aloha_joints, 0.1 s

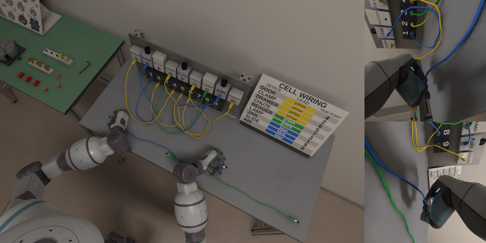R joints 40 20 -27 119 -33 -90 -3, 681 -267 47, 16 -77 -62, 99 13 8, 0, tips 24 44 133, 27 74 135, 9 55 79. L joints 44 41 -34 121 -20 -99 15, 645 380 48, 3 79 -61, -100 -2 -8, 1, tips 24 -43 132, 27 -73 135, 9 -55 79. Torso joints 441. Base. Camera 300 -236 1279, 37 20 -91, 46 -89 0
[0.760, 0.722, -0.590, 2.118, -0.342, -1.728, 0.264, 0.01, 0.024, -0.043, 0.132, 0.027, -0.073, 0.135, 0.009, -0.055, 0.079, 0.697, 0.346, -0.471, 2.070, -0.571, -1.577, -0.059, 0.00, 0.024, 0.044, 0.133, 0.027, 0.074, 0.135, 0.009, 0.055, 0.079, 0.441, 0.000, 0.000, 0.000]

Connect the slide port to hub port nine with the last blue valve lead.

[0.773, 0.719, -0.585, 2.129, -0.334, -1.746, 0.247, 0.00, 0.025, -0.048, 0.130, 0.028, -0.067, 0.132, 0.009, -0.055, 0.079, 0.709, 0.341, -0.469, 2.081, -0.568, -1.593, -0.076, 0.00, 0.025, 0.049, 0.131, 0.027, 0.068, 0.133, 0.009, 0.055, 0.079, 0.441, 0.000, 0.000, 0.000]
